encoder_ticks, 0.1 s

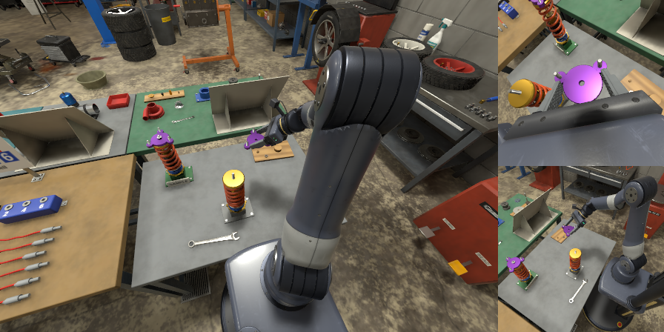R joints 26 27 98 57 62 66, 511 -38 308, 42 61 -67, 83 -56 1, 75. Torso joints 523. Base. Head -16 52. Camera 14 133 802, 60 -17 -79, -27 -96 0
2344,2357,3162,2693,2750,2802,75,523,0,0,2048,1871,2636

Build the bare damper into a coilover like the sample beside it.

2316,2266,3236,2696,2751,2828,66,523,0,0,2048,1870,2636
